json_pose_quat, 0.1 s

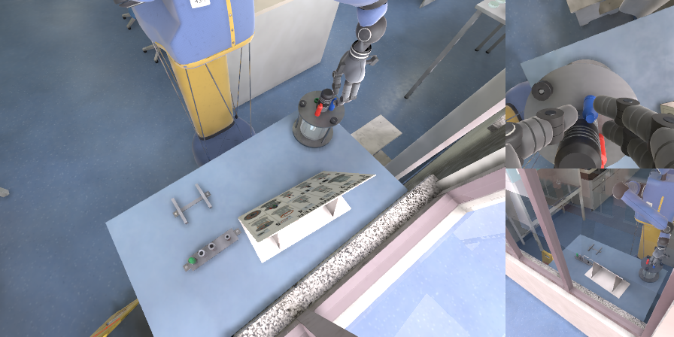R 621 251 243, -1 0 -100, 93 -38 -1, 21, tips 0 -25 176, 15 13 176, -15 25 178. Base. Camera 962 -373 922, -35 24 -90, 55 83 0
{"arm": {"position": [0.621, 0.251, 0.243], "rotation": [0.003, -0.830, -0.558, 0.002], "gripper": 0.021, "thumb": [0.000, -0.025, 0.176], "index": [0.015, 0.013, 0.176], "middle": [-0.015, 0.025, 0.178]}, "base": [0.000, 0.000, 0.000]}

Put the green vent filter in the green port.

{"arm": {"position": [0.622, 0.247, 0.286], "rotation": [0.003, -0.832, -0.555, 0.002], "gripper": 0.027, "thumb": [0.000, -0.026, 0.177], "index": [0.015, 0.023, 0.178]}}
